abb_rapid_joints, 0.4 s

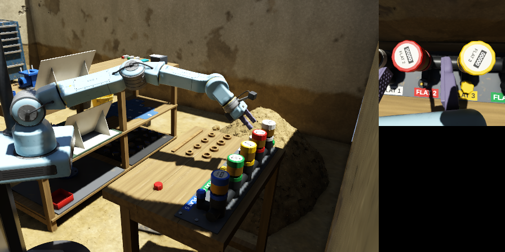R joints -7 73 -64 48 -113 -43 11, 849 -236 203, 58 -45 -68, -57 -82 6, 71. Torso joints 583. Base. Camera 341 -1201 674, 25 88 -41, 97 -26 3
MoveAbsJ [-6.6,72.6,-63.6,47.6,-113.0,-42.5,10.8], vmax, fine, tool0;
g_MoveTo 71.4;
Set_torso [583.1];
Set_base [0.0,0.0,0.0];

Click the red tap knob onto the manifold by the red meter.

MoveAbsJ [-10.5,61.1,-57.6,73.4,-108.2,-40.7,-17.3], vmax, fine, tool0;
g_MoveTo 40.4;
